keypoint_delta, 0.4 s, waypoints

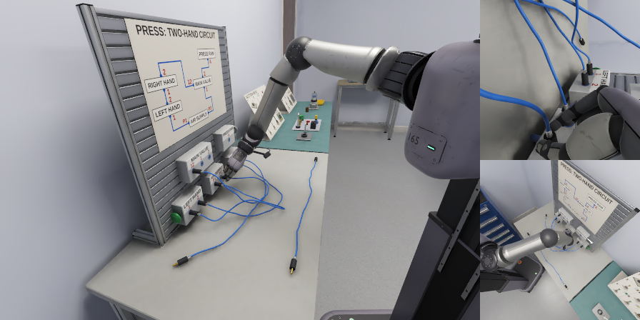R -76 420 715, -52 83 21, -37 0 -93, 8, tips 14 24 104, 13 52 106, 6 38 52, -8 36 47. Base. Camera 479, -4 44 90, 100 8 0

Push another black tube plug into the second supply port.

R510501495499500496502500505t499501500i500502499m500499505r500499505 B500500500
